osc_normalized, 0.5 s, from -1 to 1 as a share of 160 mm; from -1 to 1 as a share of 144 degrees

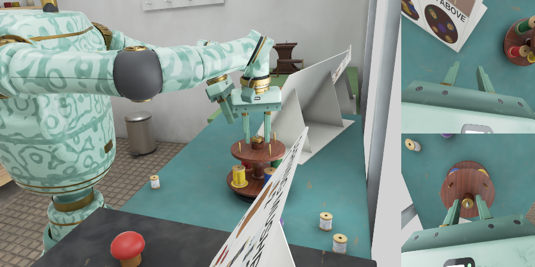R 584 -100 152, 0 1 -100, -100 0 0, 36. L 521 120 132, 32 -9 -94, -26 -97 0, 40. Base. Camera 555 -850 472, -13 92 -37, 99 11 -9

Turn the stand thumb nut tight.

[-0.001, -0.004, 0.003, 0.000, 0.001, 0.001, 0.72, 0.000, 0.000, 0.000, 0.000, 0.000, 0.000, 0.27, 0.000, 0.000, 0.000]
